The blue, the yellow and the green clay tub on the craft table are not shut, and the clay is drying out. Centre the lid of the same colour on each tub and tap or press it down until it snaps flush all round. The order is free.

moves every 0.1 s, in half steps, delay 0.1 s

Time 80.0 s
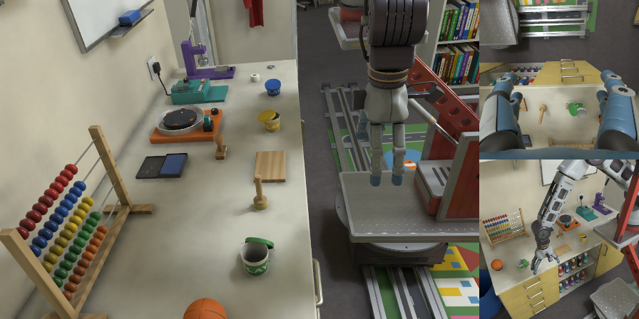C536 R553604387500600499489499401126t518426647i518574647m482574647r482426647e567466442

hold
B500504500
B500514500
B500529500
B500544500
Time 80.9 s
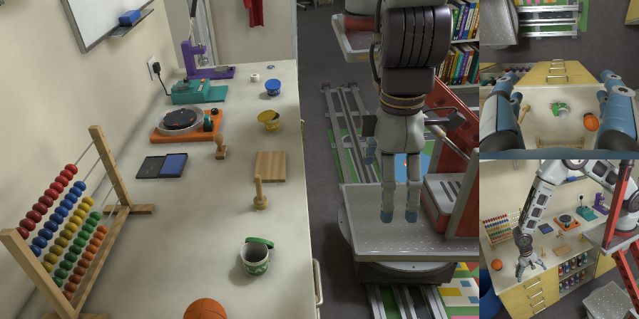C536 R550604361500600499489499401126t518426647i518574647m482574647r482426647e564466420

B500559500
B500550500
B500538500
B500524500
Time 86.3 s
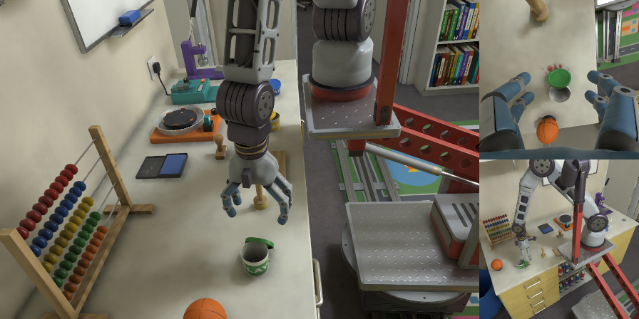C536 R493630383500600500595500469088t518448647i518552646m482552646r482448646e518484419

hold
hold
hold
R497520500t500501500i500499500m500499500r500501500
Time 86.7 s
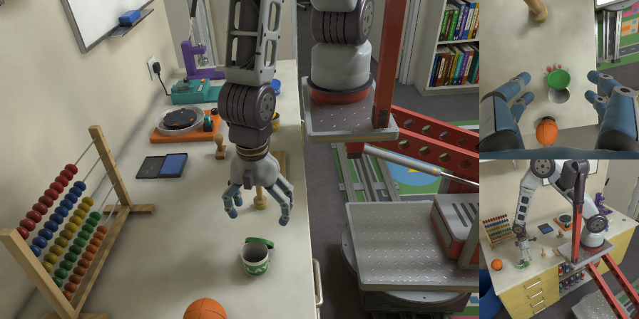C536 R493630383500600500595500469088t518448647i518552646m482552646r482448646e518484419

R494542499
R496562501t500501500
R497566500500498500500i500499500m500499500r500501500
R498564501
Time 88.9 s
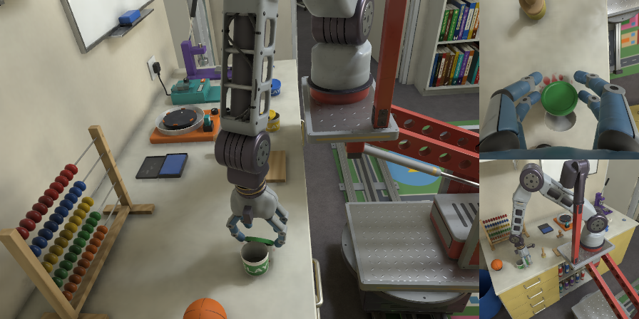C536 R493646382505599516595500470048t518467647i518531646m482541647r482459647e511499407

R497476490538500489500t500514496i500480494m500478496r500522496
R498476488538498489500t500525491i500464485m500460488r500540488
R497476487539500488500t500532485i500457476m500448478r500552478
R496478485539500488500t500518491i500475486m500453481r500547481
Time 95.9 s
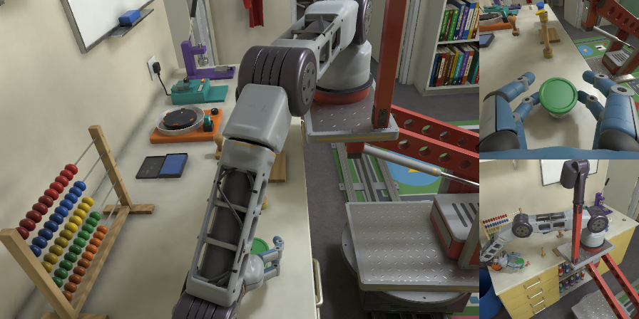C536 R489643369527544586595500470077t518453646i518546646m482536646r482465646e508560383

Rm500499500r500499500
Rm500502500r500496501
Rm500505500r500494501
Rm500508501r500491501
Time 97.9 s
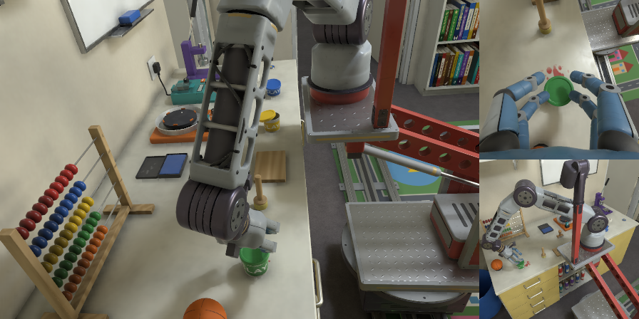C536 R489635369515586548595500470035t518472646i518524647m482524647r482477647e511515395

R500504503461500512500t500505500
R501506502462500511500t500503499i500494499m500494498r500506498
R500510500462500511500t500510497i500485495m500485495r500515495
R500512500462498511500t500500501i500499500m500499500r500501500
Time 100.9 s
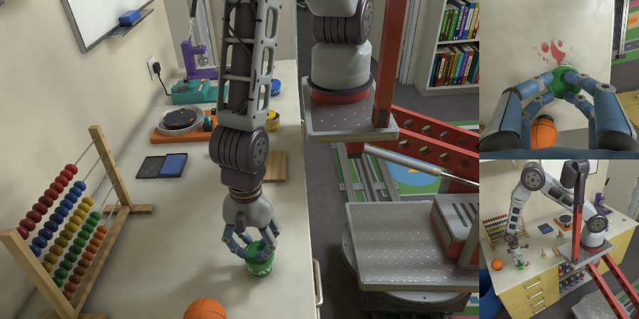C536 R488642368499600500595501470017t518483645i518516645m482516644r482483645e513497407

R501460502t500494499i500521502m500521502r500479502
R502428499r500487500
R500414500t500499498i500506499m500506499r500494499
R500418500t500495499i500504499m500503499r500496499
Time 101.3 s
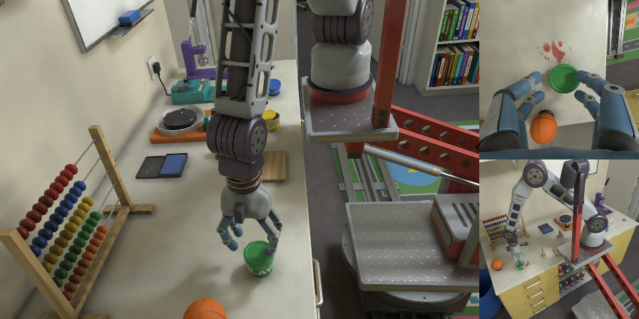C536 R488634368500600500596500470054t518466648i518536648m482536648r482465648e515492411

R500438500t500491499i500505499m500505499r500494499
R500466500t500490499i500508499m500508499r500491499
Rt500489500i500510500m500511500r500489500
Rt500490500i500510500m500510500r500490500
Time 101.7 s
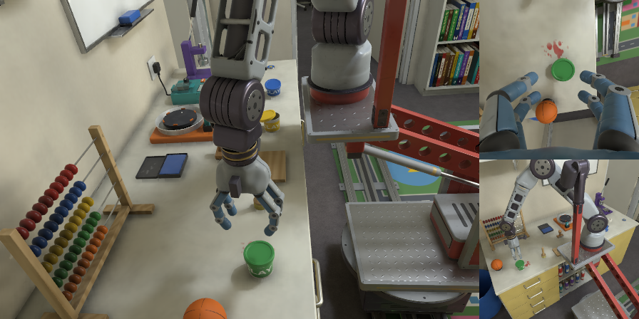C536 R489621368500600500596500470068t518458646i518542647m482542647r482458647e520484418

Rm500507500
hold
B500499500
B500497500
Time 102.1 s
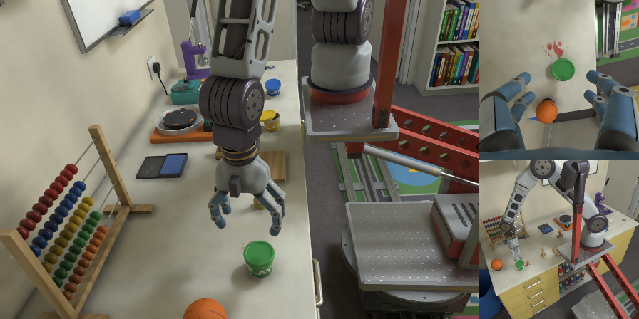C536 R488621368500600500596500470087t518448647i518551647m482551647r482449647e519484418

B500492500
B500486500
B500479500
B500473500
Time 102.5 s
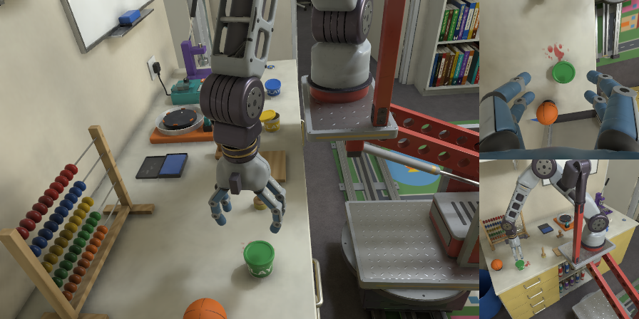C536 R489621371500600500596500470087t518448646i518551647m482551647r482449647e520484421

B500466500
B500460500
B500455500
B500450500
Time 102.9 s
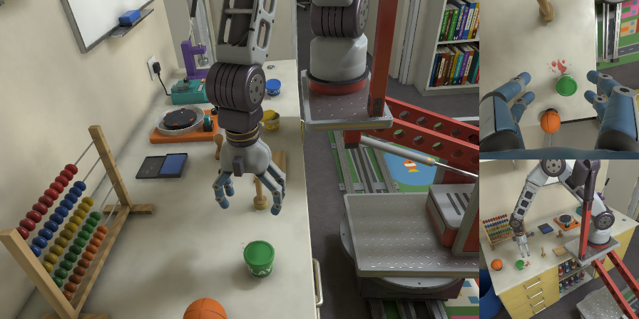C536 R490621384500600500596500470087t518448646i518551647m482551647r482449647e521484433

B500445501
B500440501
B500435500
B500432500
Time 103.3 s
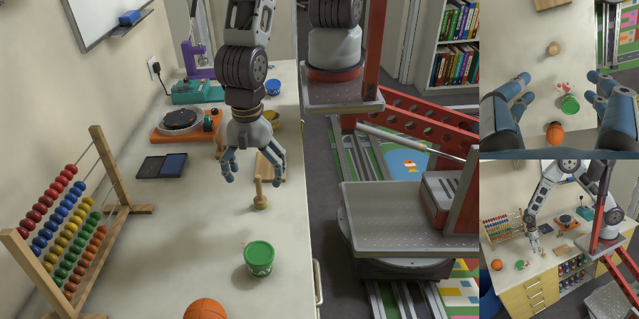C536 R493621405500600500596500471087t518448646i518551647m482551647r482449647e523484455

B500429500
B500426500
B500424500
B500422500
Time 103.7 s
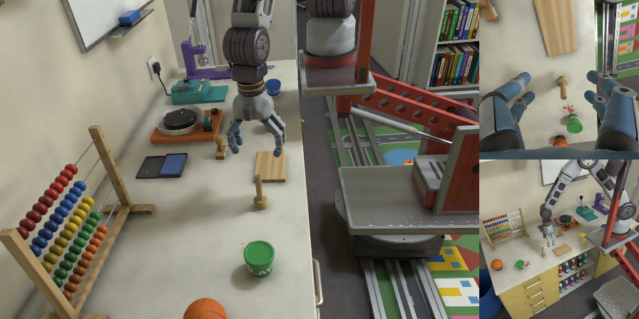C536 R495621434500600500596500471087t518448646i518551647m482551647r482449647e526484483

B500422501
B500421501
B500421500
B500422500
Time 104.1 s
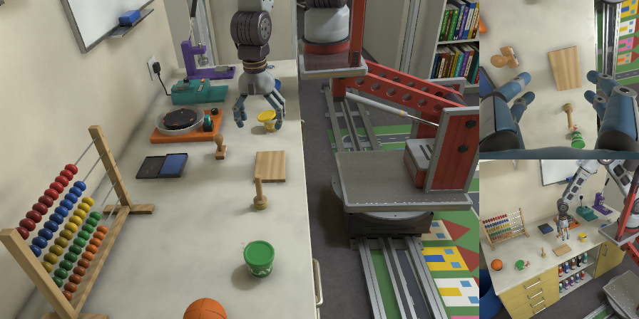C536 R499621465500600500596500471087t518448646i518551647m482551647r482449647e530484515

B500423500
B500425501
B500427500
B500430500
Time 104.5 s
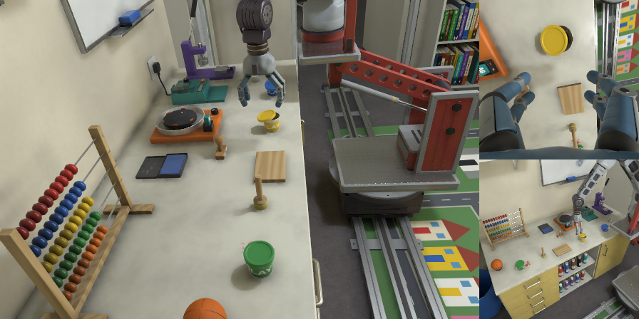C536 R502621497500600500596500471087t518448646i518551647m482551647r482449647e533484546

B500434500
B500438500
B500442500
B500446500
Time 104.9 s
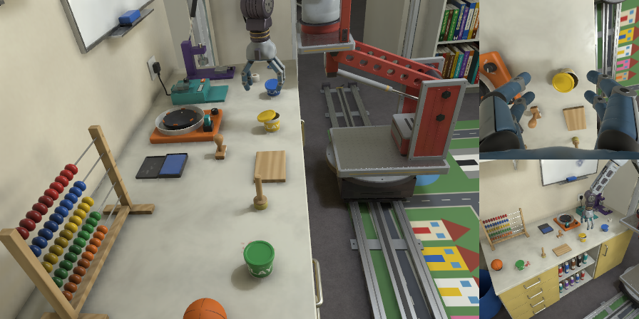C536 R505621524500600500596500471087t518448646i518551647m482551647r482449647e536484573

B500452501
B500457501
B500463500
B500469500
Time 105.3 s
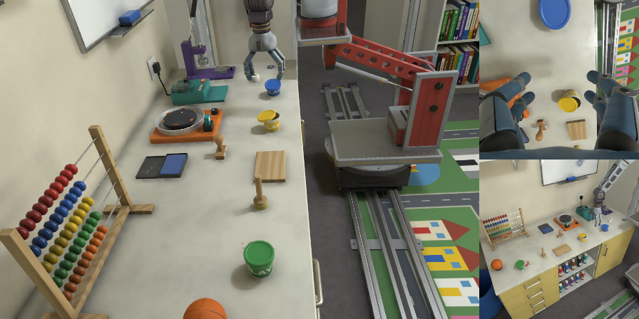C536 R507621543500600500596500471087t518448646i518551647m482551647r482449647e538484593

B500476500
B500482500
B499489500
hold
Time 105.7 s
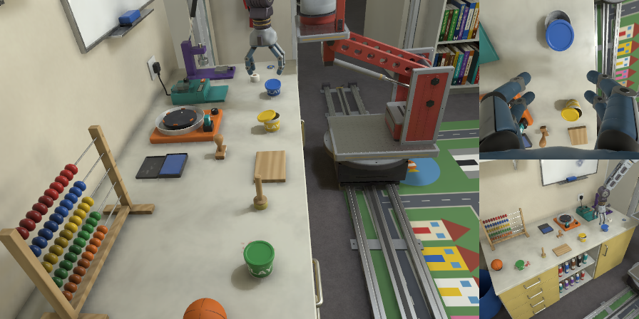C536 R508621554500600500596500471087t518448646i518551647m482551647r482449647e539484604

hold
hold
hold
hold
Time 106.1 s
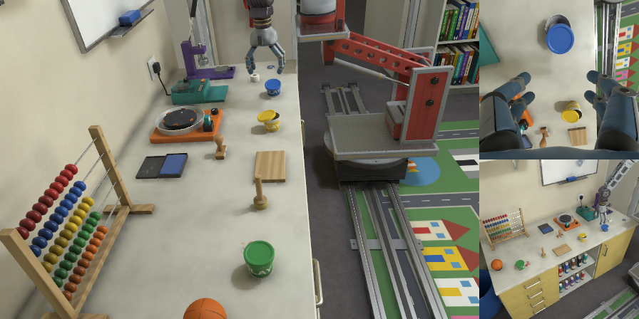C536 R509621555500600500596500471087t518448646i518551647m482552647r482449647e539484604

R512510521510500499500
R525522542523500499500
R532532557528500500500
R532536557528500500500
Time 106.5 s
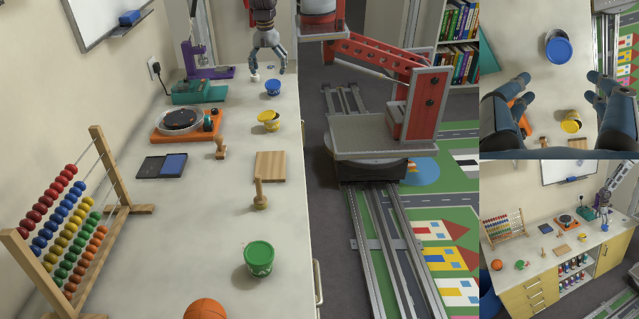C536 R512624561500600510596503471087t518448646i518551647m482552647r482449647e540485603

R530534551527500498500
R524528538526500499500
R511516522517500499500
R504506507
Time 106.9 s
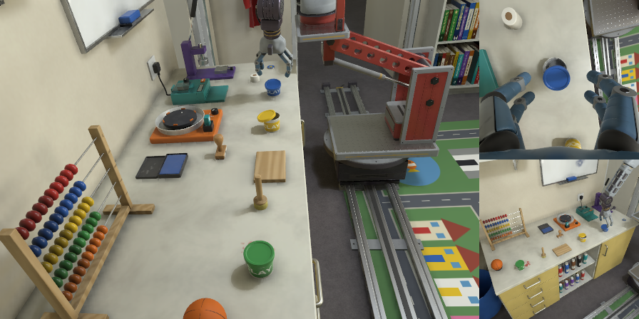C536 R517631570501596527596507472087t518448646i518551647m482552647r482449647e540489598

hold
hold
hold
R491522495t500505500i500497500m500496500r500503500
R482542491499500498500t500507500i500494500m500494500r500505500
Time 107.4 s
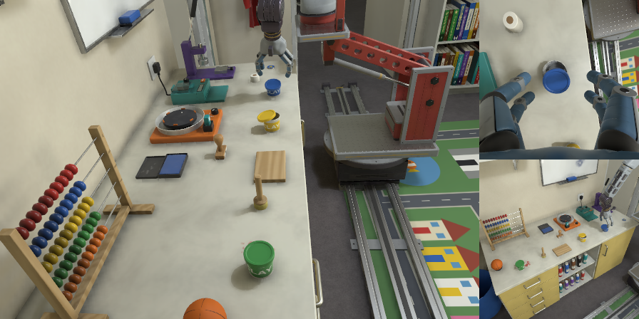C536 R517631571501596529596507472087t518448646i518551647m482552647r482449647e540490597

R485554497499500496500t500518499i500477499m500476499r500523499
R494550505497502497500t500501500i500499500m500499500r500501500
R498544510t500504500i500491499m500491499r500509499
R499530508t500492500i500509500m500510500r500491500
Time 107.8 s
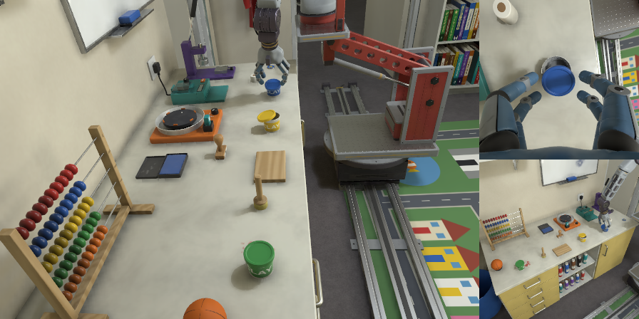C536 R515640570503596528596505472061t518461646i518538647m482537646r482462647e536497592

R501516504
Rt500495500
hold
hold
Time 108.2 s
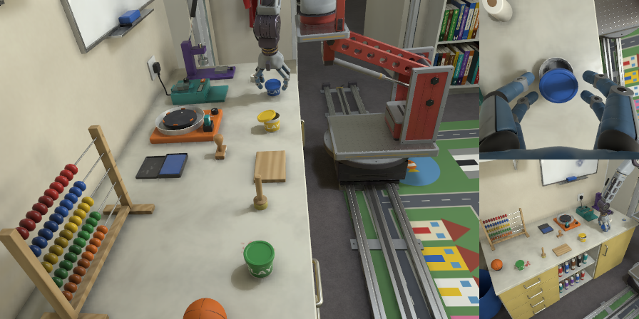C536 R515644571503596528596505471076t518454646i518546647m482546647r482454647e534500591

hold
R498498501t500504500i500496500m500496500r500503500
Rt500508500i500493500m500493500r500507500
Rt500511500i500490500m500489500r500510500
Rt500511500i500489500m500489500r500511500
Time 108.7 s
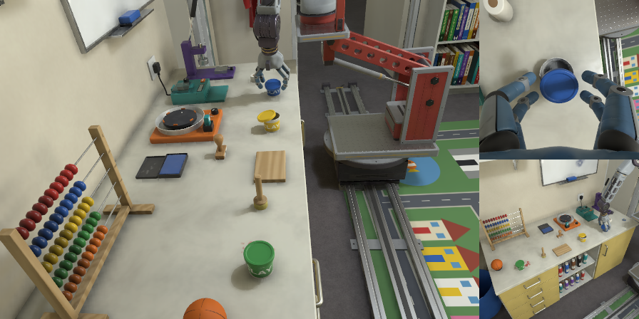C536 R515644572503596528596505471068t518458646i518542647m482542646r482457647e534500591

Rt500511500i500488500m500488500r500512500
R500500500499500498500t500511500i500488500m500488500r500512500
R500492500492500499500t500501500i500499500m500498500r500502500
R500482503484500503500t500510497i500485496m500485496r500515496
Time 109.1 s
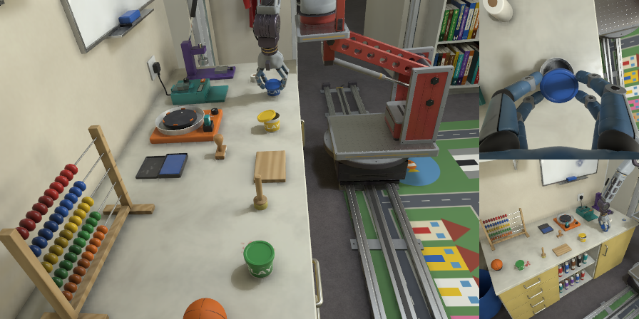C536 R515644571504596527596504471051t519467647i518534647m482535647r482465647e534499591

R500472513477500504500t500520494i500471491m500470491r500529491
R502472524473500505500t500527491i500462486m500462486r500538486
R503478529470500502500
R505488525473500502500t499525492i500464487
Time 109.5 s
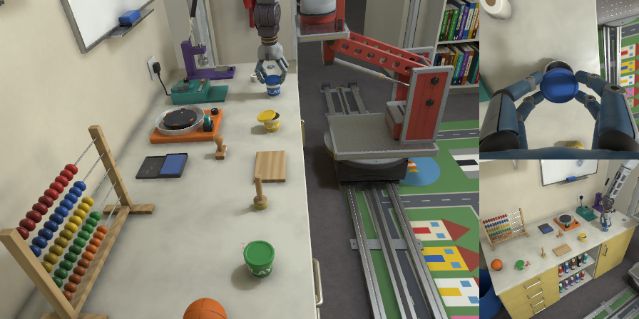C536 R515639574501599511596502471048t519468646i518532646m482533646r482467647e535492598

R500496516483500501500
hold
hold
hold
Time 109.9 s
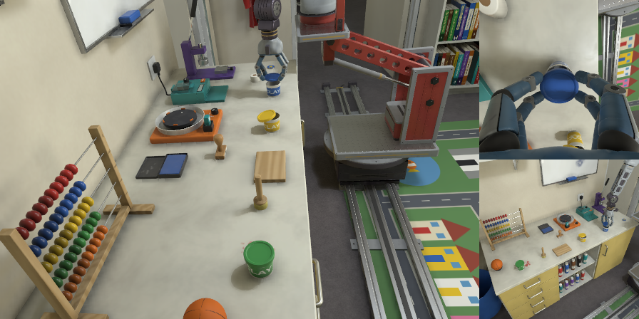C536 R515638576500600500596500471048t519468646i518532646m482533646r482467647e534487604

R501508502
R501516504
R501522504
R501520502498500501500
R500516500
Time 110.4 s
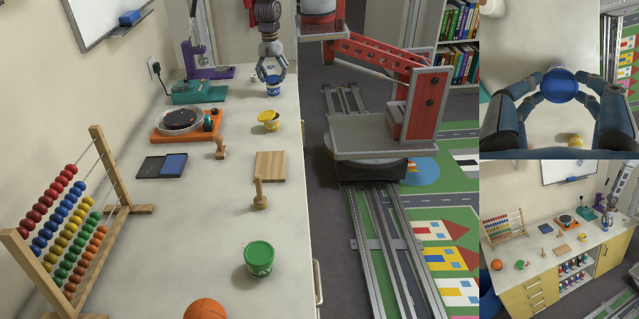C536 R515641577500600500596500471048t519468646i518532646m482533646r482467647e533489603

R500512500
R500512500
R500512500
R500514500
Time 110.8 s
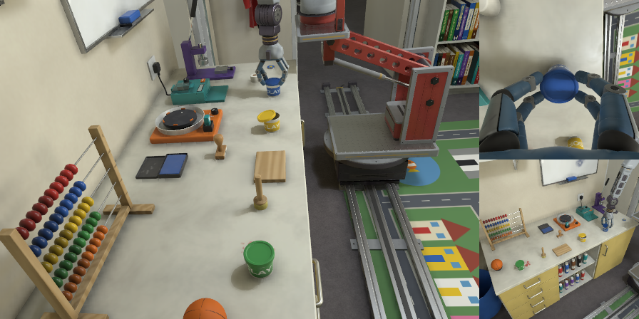C536 R515644577500600500596500471048t519468646i518532646m482533646r482467647e532491601

R500512500
R500516500
R500518500
R500516500
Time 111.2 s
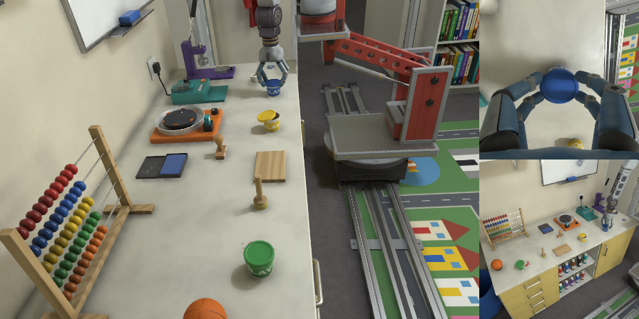C536 R515645577500600500596500471048t519468646i518532646m482533646r482467646e532492600

hold
R500516500
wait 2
R500508500t500513497i500481496m500481496r500519496
R500502500t500499500i500499500m500499500r500501500
R500502500i500500501m500500501r500499500
Ri500501500m500501500
Rt499500500
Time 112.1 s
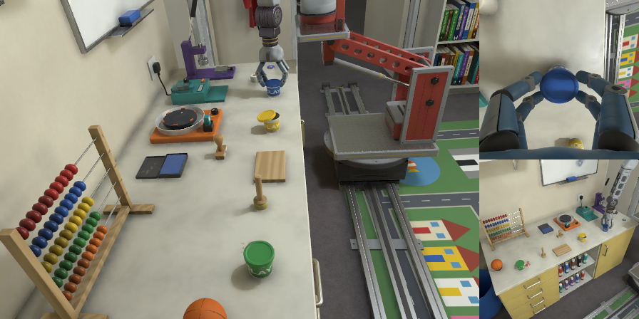C536 R515645577500600500596500471053t519466646i518535647m482536647r482465646e532492600

Rt500499500r500499500
Rt500495500i500504500m500504500r500496500
Rt500491500i500509500m500508500r500491500
Rt500488500i500512500m500512500r500489500
Rt500489500i500512500m500512500r500489500
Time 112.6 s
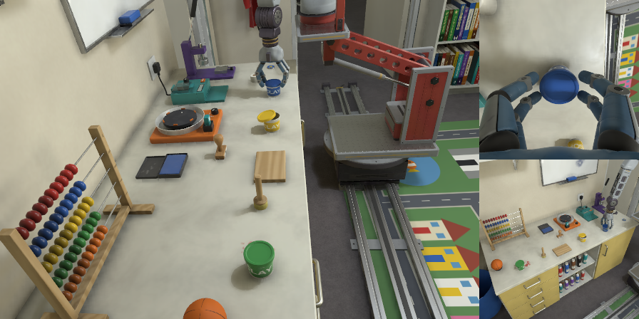C536 R515645577500600500596500471065t519459646i518540647m482541646r482459647e532492600

Rt500491500i500510500m500510500r500491500
Ri500506500m500505500
hold
hold
R500474500
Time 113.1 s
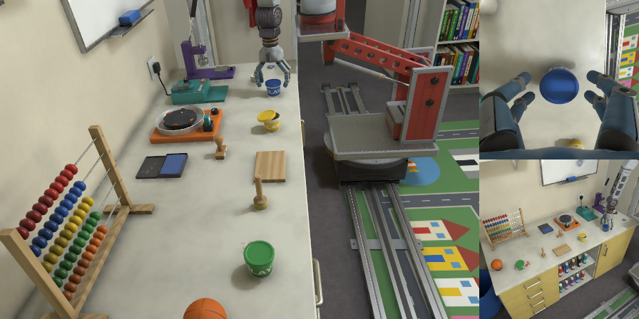C536 R515645577500600500596500471087t519449646i518552647m482551647r482449647e532492600

R500446497
R499420493500500497500
R495410488501500492500
R492404475499500490500
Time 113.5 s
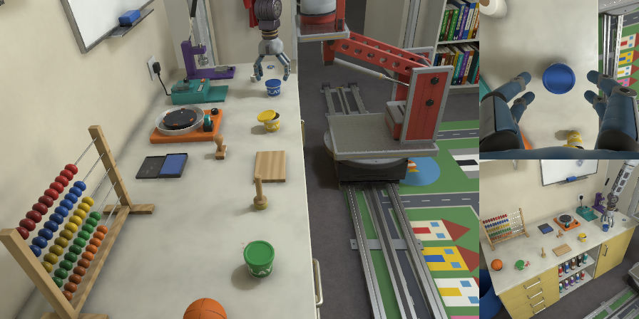C536 R515636576500600500596500471087t519449646i518552647m482551647r482449647e535486605

R488410458499500490500
R485430435501500492500
R480452417499500490500
R477476404499500490500
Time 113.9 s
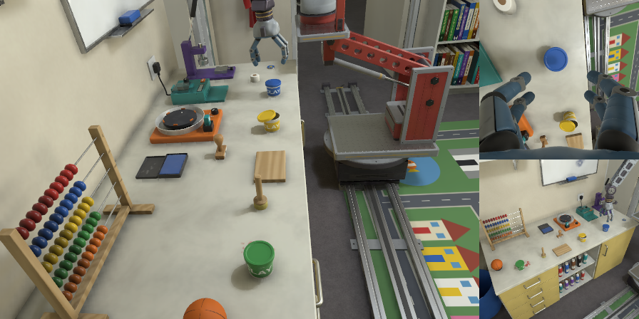C536 R513618569507600499595493471087t519449646i518552647m482551647r482449647e540478613

R476494400499500490500
R475510398501500492500
R476520400499500490500
R476526400498500491500
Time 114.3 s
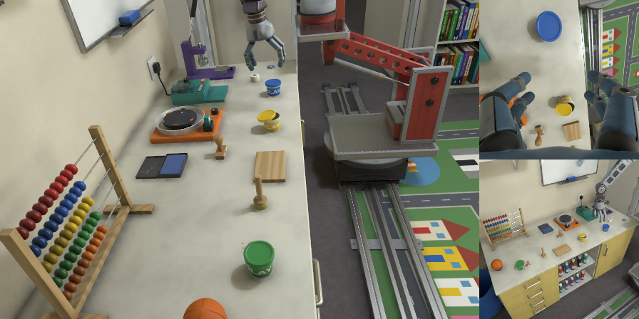C536 R509616549513599500595487471087t519449646i518552647m482551647r482449647e537486604

R478530401498500491500
R476534403498500491500
R476538406498500491500
R479538416498500491500
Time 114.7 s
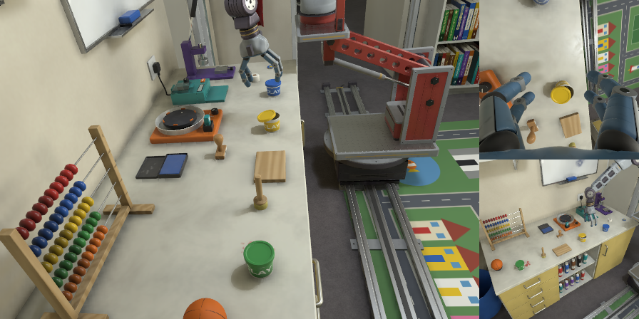C536 R504621529520598500594481471087t519449646i518552647m482551647r482449647e531501592

R484536428498500491500
R485534442498500491500
R490528454498500491500
R494516474
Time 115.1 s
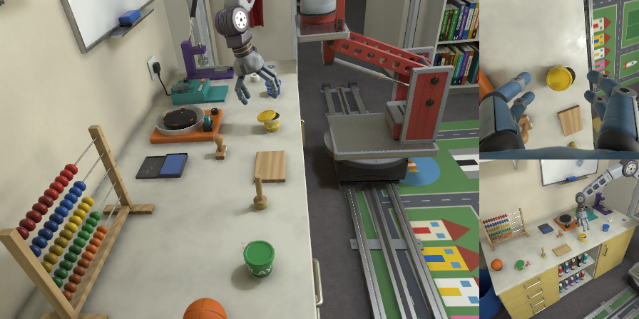C536 R501628513526597499592475471087t519449646i518552647m482551647r482449647e526518582

hold
hold
hold
R507522502498502501500t500504500i500498500m500498500r500502500
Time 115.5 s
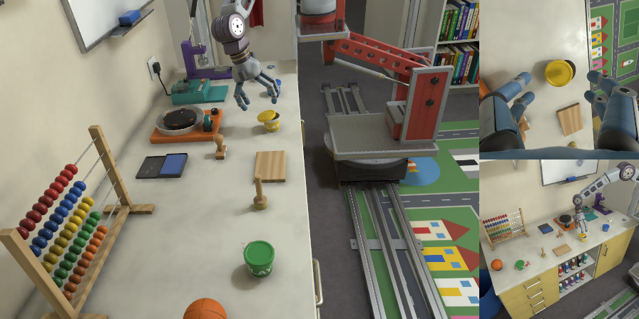C536 R500630510528596499592473471087t519449646i518552647m482551647r482449647e525523581

R514542504498502504500i500495500m500496500r500504500
R518556503499500506500t500510500i500490500m500490500r500510500
R516550500499500506500t499500500i500499500m500499500r500501500
R511542501t500499500i500497500m500497500r500503500
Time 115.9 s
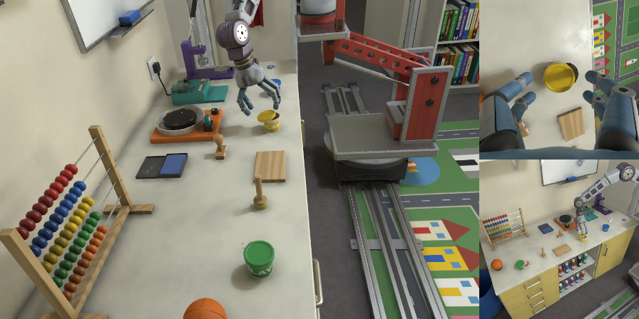C536 R502637511526597498592474471078t519453646i518547647m482547647r482453647e526524580

R507526499498500501500t500497500i500502500m500502500r500498500
R504514499
hold
hold
